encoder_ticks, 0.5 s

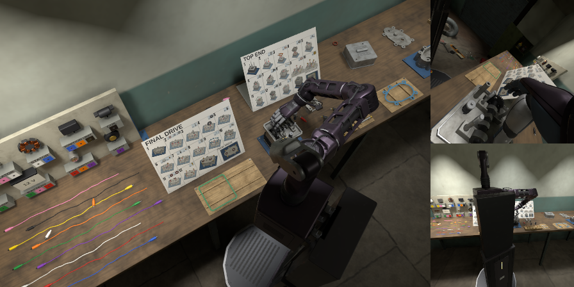R joints 84 103 -121 89 -32 60 67, 254 -437 180, 6 15 -99, 41 90 16, 81, tips 14 -18 99, 18 95 101, 3 96 102, -11 96 99, -24 93 82. Torso joints 796. Base. Camera 16 325 1407, 31 -36 -88, -81 -58 -5
3006,3223,670,3060,1681,2730,2806,81,14,-18,99,18,95,101,3,96,102,-11,96,99,-24,93,82,796,0,0,2048

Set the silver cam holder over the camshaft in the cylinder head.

2984,3279,805,3113,1618,2796,2911,81,13,-16,100,18,95,101,4,96,102,-10,96,99,-24,93,82,796,0,0,2048
